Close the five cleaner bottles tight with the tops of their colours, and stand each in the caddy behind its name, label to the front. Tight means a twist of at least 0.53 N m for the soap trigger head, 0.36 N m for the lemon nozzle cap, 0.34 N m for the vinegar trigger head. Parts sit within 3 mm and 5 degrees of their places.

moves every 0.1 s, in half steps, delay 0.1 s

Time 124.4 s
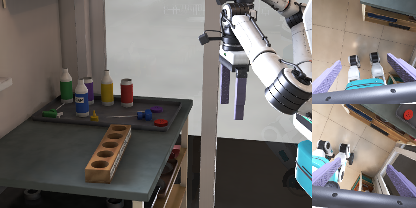C519 R571602661500600500486500599128e629570694 L551618574500600500486500599128e572585510

hold
R500496500 L500496500
R500486500e500486500 L500486500e500486500
R500472500e500470500 L500472500e499470499
R500458500e500460500 L500458500e500460500
R500450500e499456496 L500450500e503456503
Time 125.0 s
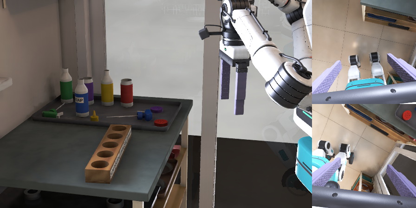C519 R571596661500600500486500599128e629564693 L551612574500600500486500599128e572579510

R500454500e500458497 L500454500e503458503
R500460500e500462500 L500460500e500460500
R500460500e500460500 L500460500e500460500
R500460500e500460500 L500460500e500460500
R500462500e500460500 L500462500e500460500
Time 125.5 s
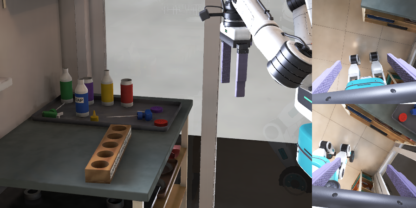C519 R571583661500600500486500599128e629552693 L551600574500600500486500599128e572567511

R500462500e500460500 L500462500e500460500
R500462500e500462500 L500460500e500460500
R500462500e500462500 L500462500e500462500
R500462500e500462500 L500464500e499464499
R500470500e501464504 L500470500e497466497
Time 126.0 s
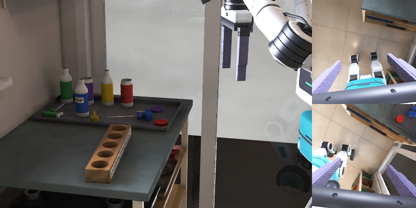C519 R571574661500600500486500599128e629544693 L551590574500600500486500599128e572558511

R500482500e501476507 L500482500e496474496
R500494500 L500494500
hold
hold
hold
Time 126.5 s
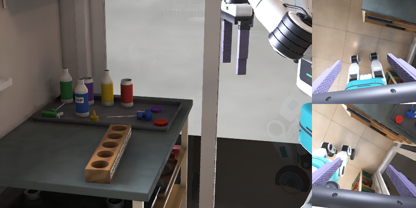C519 R571571661500600500486500599128e629539694 L551587574500600500486500599128e572553510

hold
R492508497496510501469 L493502490501498501469e505494485
R479520495489524502500 L483504475506496503500e512488462
R462536491480544502500 L470506452511492503500e524484432
R447548486469564501500 L459510429514486506500e534484409
R436556483460580501500 L453516407517482509500e533508391
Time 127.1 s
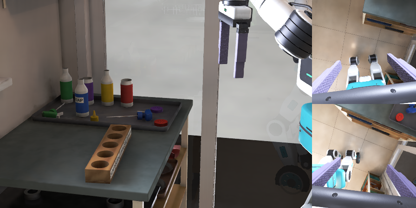C519 R565577659498599489512511599115e629542697 L546588566497600506481494598111e577550496

R430558480455588498500 L452522397519480512500e533534383
R427554477449590495500 L460534403523486517500e541552379
R429546476445590493500e523542525 L471542418526492522500
R433536477441586492500e530538518 L487550430521500529500e562576387
R436530477437582487500e533534513 L499558433513508535500e570580398
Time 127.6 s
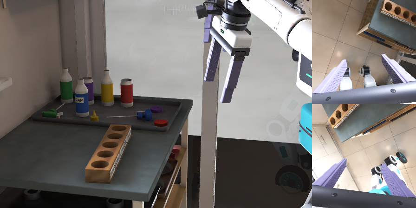C519 R546591653477585453579545543097e633553704 L535597541479594526473469591097e589565463

R439524480431578484500e534530510 L495572423489514535500e565562426
R440520485427574483500e532526508 L485582416466516531500e547540460
R442518490423568481500e527528508 L473574429454510518500e506514492
R444516492420564478500e518532511 L464556446453502508500e472494520
R445516496419560474500e509538513 L470534468463498504500
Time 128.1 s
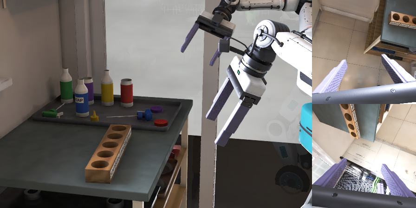C519 R529598649447550432584526453097e640562706 L531617521458590510491485598097e597574454

R446518498418556470500e498544515 L482518484477498502500
R448520496417554465500 L493506493489498500500
R446528495417550460500
R447534489420544454500
R447538481420540448500
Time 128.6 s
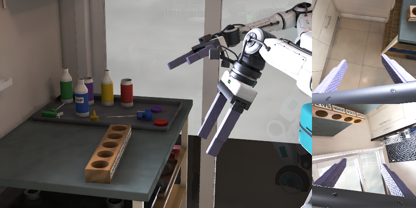C519 R514604647423519439544448427097e635576711 L527621518457590495490500599097e593573457

R446540471422538444500
R448538461423534440500
R454534447426532435500
R462532435431532430500
R469530422434532428500
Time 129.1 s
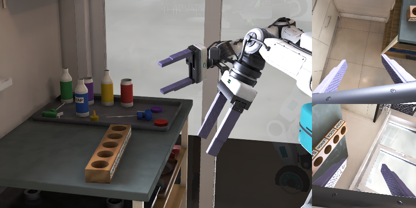C519 R500615636417527451479404483097e614588713 L527621518457590495489500599097e593573457

R477526418437534425500
R487524412443538422500e380524461
R497520408448542420500e374510445
R508516406458548419500
R520514406468554418500
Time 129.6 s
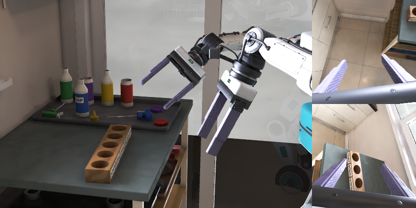C519 R496621612432559456427451547097e580594700 L527621518457590495489500599097e593573457

R530506408479562421500
R538502417492566429500e388460369 Le500500500
R541498432504562445500e416450376
R539494448510554461500
R531494466510540475500
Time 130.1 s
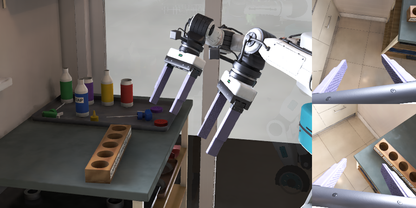C519 R505622589461590479454500589097e553585668 L527621518457590495489500599097e593573457

R519496482508524488500
R507498493503510494500
hold
R500500500500500500500
hold
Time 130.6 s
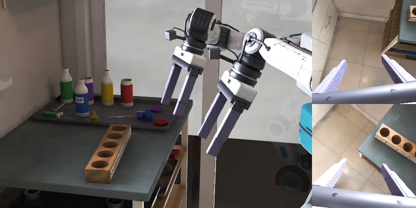C519 R509621585467594490469500595097e550582661 L527621518457590495489500599097e593573457

hold
B500500495
B500500485
B500500474
L499500501 B500500465
R500500503 L499500501 B500500456
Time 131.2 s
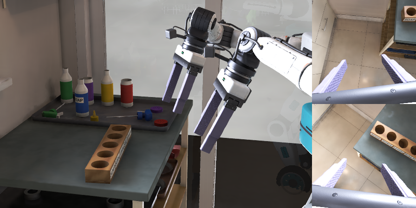C519 R510621595466594492476500597097e556582668 L523621526457590499497500600097e584573461

B500500448
L500500503 B500500440
B500500434
B500500429
R501500501 B500500425
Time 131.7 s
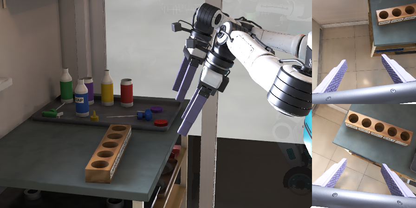C519 R517621627465594500499500600097e580582686 L514621557458590509520500598097e558573479

B500500423
B500500422
B500500423
B500500425
B500500428
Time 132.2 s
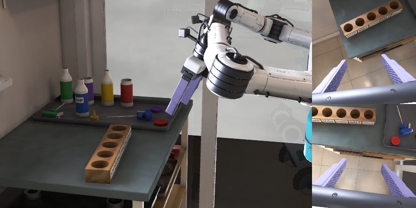C519 R538621662467594510529500596097e615582700 L514621596462590521548500587097e533573508

B500500433
L500500500 B500500439
R499500499 B500500446
B500500453
B500500462
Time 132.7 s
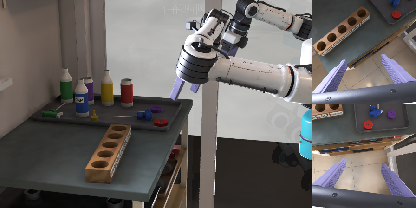C519 R559621684470594517550500587097e643582703 L521621625468590529567500574097e520573535

L499500499 B500500472
R499500499 B500500483
R497500497 L499500496 B500500493
B505500499
B514500501
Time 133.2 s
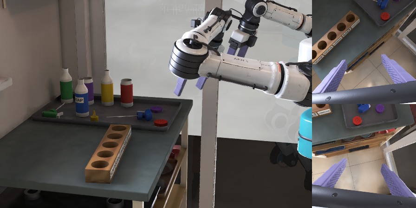C519 R565621688471594519555500584097e650582703 L524620632469590531571500570097e517573543

B524500500
B534500499
B543500499
B550500500
B556500500
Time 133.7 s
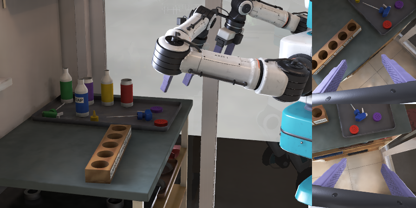C519 R551621702471594519555500584097e635582717 L509621646469590531571500570097e502573556

B561500499
B564500499
B565500499
B565500499
B564500499
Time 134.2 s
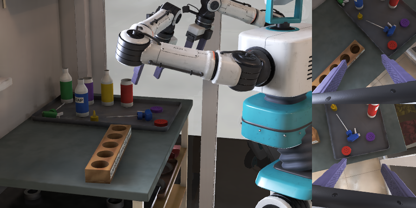C519 R525621727471594519555500583097e610582742 L484621671470590531572500570097e477573581

B560500500
B555500500
B549500500
B541500499
B533500499
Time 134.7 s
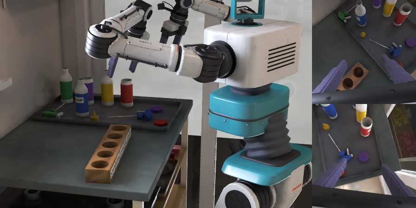C519 R504621748472594519555500583097e589582762 L462621692470590531572500570097e455573602

B523500500
B513500500
hold
hold
hold
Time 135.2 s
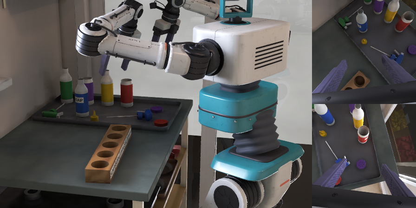C519 R499621753471594519555500583097e584582767 L458621696470590531572500570097e450573607

hold
hold
R487508507501496504477 L494514508499496496460
R470520514501492510500 L485530516498492491460
R442538526502484517500 L472556531492486486460
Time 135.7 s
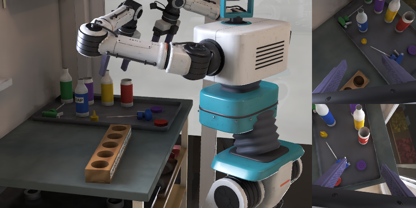C519 R496623754468593519553501585088e585584767 L456624698472591529570498572097e450575609

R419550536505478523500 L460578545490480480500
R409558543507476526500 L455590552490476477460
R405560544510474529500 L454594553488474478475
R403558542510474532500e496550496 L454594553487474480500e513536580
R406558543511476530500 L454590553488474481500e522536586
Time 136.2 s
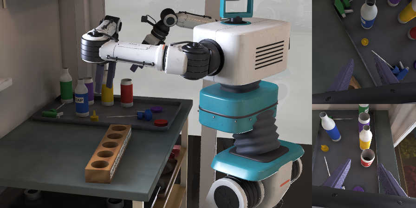C519 R472639765443581514531505595074e583597767 L444648712488598513551495586057e452585628

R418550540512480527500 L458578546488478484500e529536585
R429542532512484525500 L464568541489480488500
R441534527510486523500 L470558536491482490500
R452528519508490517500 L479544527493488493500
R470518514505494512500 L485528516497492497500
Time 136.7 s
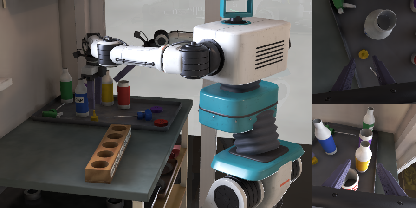C519 R454650774426566511516501599074e579608763 L436666722500600500534500594048e463594652

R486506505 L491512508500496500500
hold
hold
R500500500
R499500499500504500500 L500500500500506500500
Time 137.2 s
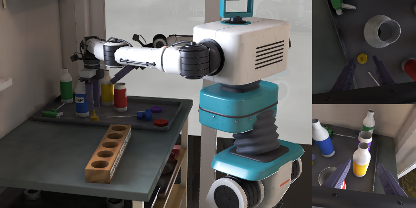C519 R452651775424564511515500599074e578609762 L435667723500600500532500595048e465595654

R499498493500514500500 L501498499500518500500
R500498489501524499500 L501498499500534500500
R501496486501526499500 L500496497500558500500
R499496490500522500500 L502496496500566500500
R500498497500512500500 L502498496499552501500
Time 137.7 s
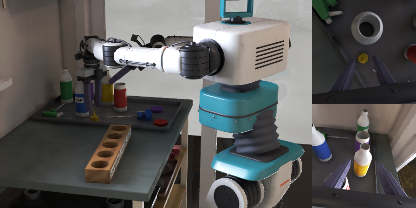C519 R452650772428565525533500594074e575609761 L435667722500600500567500574048e464595653

L501500499499532501500
R500500500 L503500500500514500500
L500500500
L499500499500500500500
L500500500
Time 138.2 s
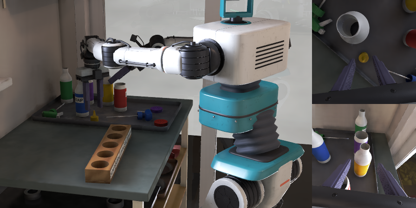C519 R452650772428565526534500594074e575609760 L435667722500600500578500563048e464595653

R497502500 L500504500
R493506501 L500514500
R486514505 L499528499
R476524509 L497546500e505516506
R467530511 L500552500
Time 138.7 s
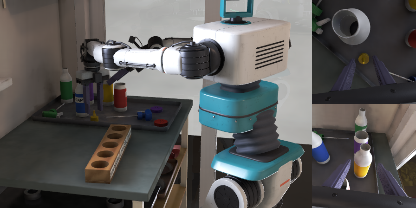C519 R448653773428565526534500594074e572611758 L435673722500600500577500563048e464598653

R464530511 L500540500
R468526510 L500524500
R477520507 L500512500
R487512504e485498489
R496504501500502503500e496498498
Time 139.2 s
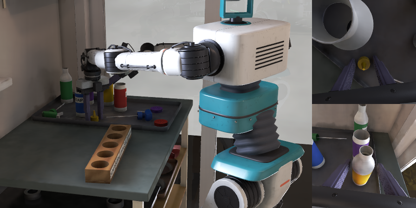C519 R441660775428565526534500594074e564612753 L435679722500600500577500563048e465601654

hold
R500500500500500500500
R499500501500500500466 L500500500500500500470
hold
hold
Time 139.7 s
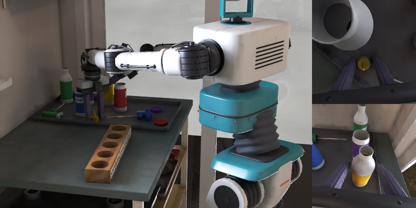C519 R441660776428564527535500594074e564612753 L435679722500600500577500563044e465601654

hold
hold
hold
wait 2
R500482500
R500460500
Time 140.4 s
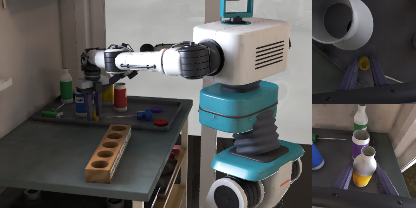C519 R441658776428564527535500594052e564611753 L435679722500600500577500563031e465601654

R500428500
R501402499
R505386493499498499500e502442514
R511388482499496499500e506438516
R526404457500490497500e518456519
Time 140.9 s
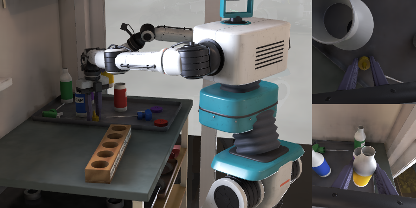C519 R442632774428564525533500594052e565598757 L435679722500600500577500563031e465600654

R544426430500484497500e531470525
R555458412500482497500
R562486399497478497500
R564500395497478497500
R566502394499478499500 L500496500
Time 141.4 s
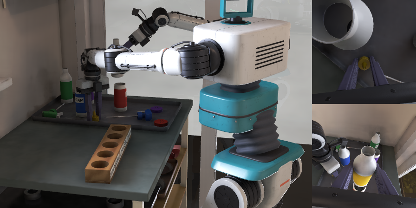C519 R457621750426566513517500599052e576596764 L435679722500600500577500563031e465600654

R564502392499476499500e532506514 L500482500
R566504394499476499500e532498514 L501464499
R566504394499476501500 L517440495499498499500
R566508394499476501500 L537420490499496499500
R562526399499478501500 L562420481500494500500
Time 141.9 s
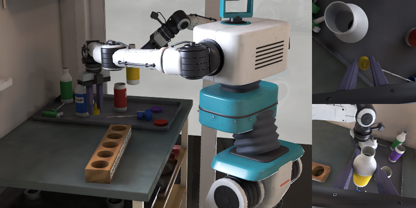C519 R475622720424565496495500600052e584598767 L439666721499600500576501565031e461594649

R555550409499482501500 L580430475501494499500e470462449
R537580436499486501500 L590434474500492497500e479462459
R520604465499492501500 L592434473497490497500e488466473
R508616485 L590434474497492497500e495466486
R503612494500498500500 L590436474497492497500
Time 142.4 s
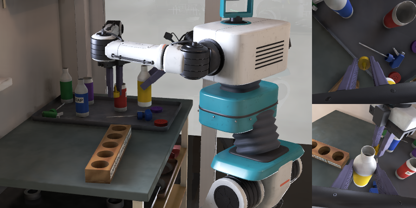C519 R484645706424564488484500599052e589612765 L462647714499600501571500570031e456584639

R501588499 L592436473497492497500
R501558501 L592438476499492499500
R500534500 L585454477499492499500
R500518500 L572472480499494499500
R500508500 L544496489500496497500
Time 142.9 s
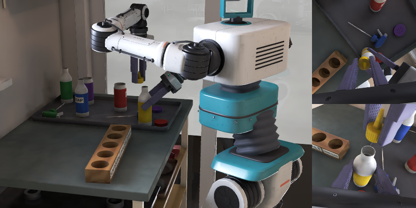C519 R484660705424564487484500599052e592621763 L485633707499600500566501575031e457577639

L517510495
L501512499
L499506501499500499500e501496501
hold
hold
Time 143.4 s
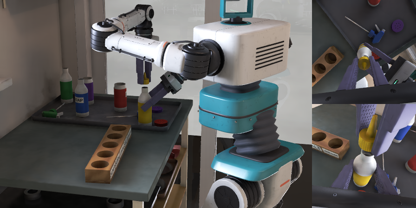C519 R484660705424564487484500599052e592621763 L487635707500600500565500576031e457577639

hold
L500504500
L500510500
L499512501
L500512503
L501512501
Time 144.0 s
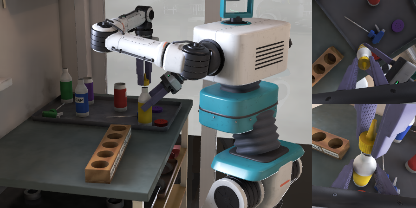C519 R484660705424564487484500599052e592621763 L487637707500600500565500576031e456578639

L500512500
L499510501
L499510501
L500510500
L500512500
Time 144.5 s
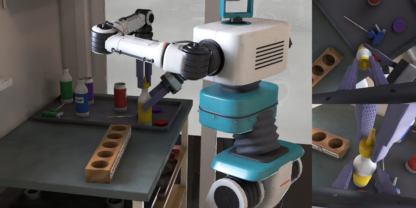C519 R484660705424564487484500599052e592621763 L487640707500600500566500576031e456580639

L500512500
L500508500
hold
hold
hold
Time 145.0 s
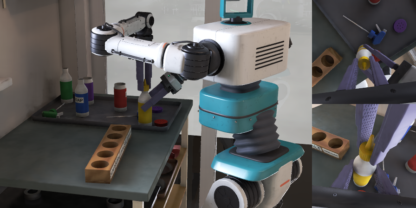C519 R484660705424564487484500599052e592621763 L487642707500600500565500576031e456581639

hold
hold
L501500499
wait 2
L501500499499530499500
L501500499500560500500
L500500500500582500500
L500500500499598501500e500500500
L500500500499604501500
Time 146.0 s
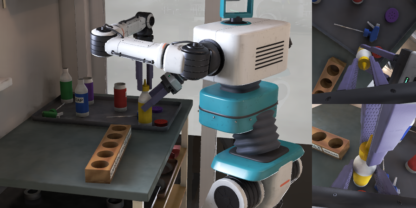C519 R484660705424564488484500599052e592621763 L487642707500600500593500536031e456582639

L499500499499604501500
L499500499500604500500
L497500500500604500500e500500500
L497500500500604503500
L497500500500604503500
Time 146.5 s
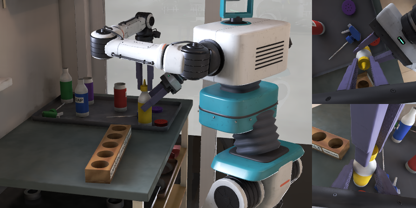C519 R484660705424564488484500599052e592621763 L488642707500600500580500440031e456583639

L496500498501604501500
L494500500501604501500
L494500500501604501500e500500500
L494500503501604501500
L494500503501604501500
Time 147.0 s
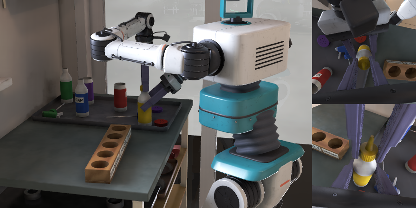C519 R484660706424564488484500599052e592621763 L488642707501600500492500400031e456585639

L494500503501604501500
L496500504503604500500e500498500
L496500504503604500500
L497500503503604500500
L497500503503602500500
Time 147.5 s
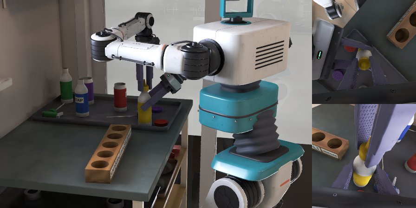C519 R484660706424564488484500599052e592621763 L488642706501600499412500453031e456586640

L498500504503588500500
R502502496500500500515 L498500504501570499500
R502502496500500500513 L498500504501540499500
hold
hold
